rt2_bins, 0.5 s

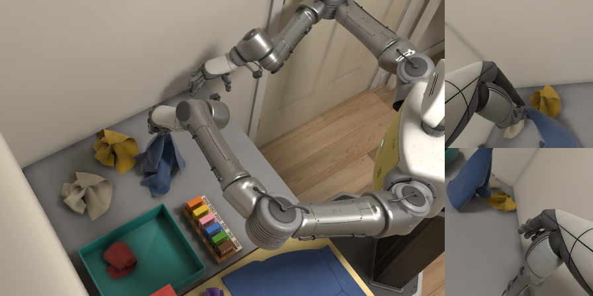R 694 -114 135, 12 6 -99, 89 43 14, 104, tips 9 -10 133, 25 112 135, 6 112 136, -11 113 131. L 777 143 232, 23 -1 -97, -97 4 -23, 0, tips 17 -42 133, 18 -57 134, 7 -48 68, -11 -47 60. Base. Camera 452 919 1504, 9 -52 -85, -96 -26 6

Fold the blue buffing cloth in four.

0 114 111 133 128 127 124 0 128 128 128 128 128 128 128 128 128 128 128 128 121 112 185 127 131 150 254 128 128 128 128 128 128 128 128 128 128 128 128 128 128 128
